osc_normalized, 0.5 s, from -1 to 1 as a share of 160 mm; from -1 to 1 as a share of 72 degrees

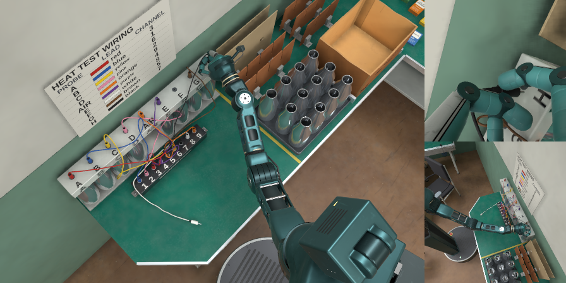R 677 -482 288, 81 -41 -42, -36 21 -91, 20, tips 0 29 104, 11 6 134, -12 7 135. Base. Camera 204 224 1505, 21 -33 -92, -84 -54 1

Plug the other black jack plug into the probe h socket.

[0.112, -0.024, -0.038, 0.001, -0.002, -0.004, 0.93, 0.000, 0.000, 0.000, 0.000, 0.000, 0.000, 0.000, 0.000, 0.000, 0.000, 0.000, 0.000]
